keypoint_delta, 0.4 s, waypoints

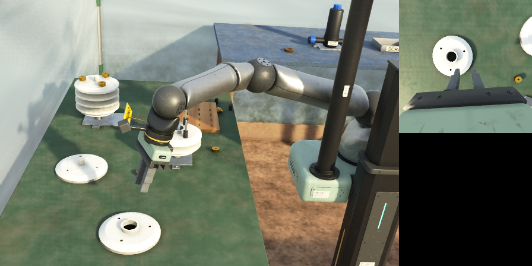R -101 668 968, -26 96 -12, -41 0 91, 26. Base. Camera 774, 3 47 88, 100 -6 0

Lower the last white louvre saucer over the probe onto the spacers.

R479540443497495486486496480 B500500500
